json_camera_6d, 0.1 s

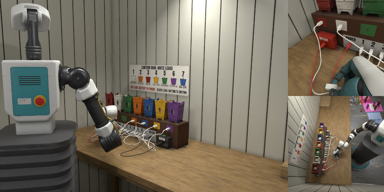R -279 223 1677, -62 72 32, 44 -1 90, 0, tips 13 35 124, 17 56 125, 7 44 64, -10 41 57, -21 41 52. Base. Camera 530, 0 -99 -14
{"arm": {"position": [-0.279, 0.223, 1.677], "rotation": [-0.647, -0.695, 0.313, 0.445, -0.011, 0.896], "gripper": 0.000, "thumb": [0.013, 0.035, 0.124], "index": [0.017, 0.056, 0.125], "middle": [0.007, 0.044, 0.064], "ring": [-0.010, 0.041, 0.057], "little": [-0.021, 0.041, 0.052]}, "base": [0.000, 0.000, 0.000]}

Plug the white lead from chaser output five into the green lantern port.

{"arm": {"position": [-0.269, 0.213, 1.687], "rotation": [-0.505, -0.714, 0.485, 0.656, 0.047, 0.753], "gripper": 0.000, "thumb": [0.017, 0.057, 0.115], "index": [0.020, 0.034, 0.115], "middle": [0.007, 0.045, 0.063], "ring": [-0.010, 0.041, 0.057], "little": [-0.021, 0.041, 0.052]}, "base": [0.000, 0.000, 0.000]}
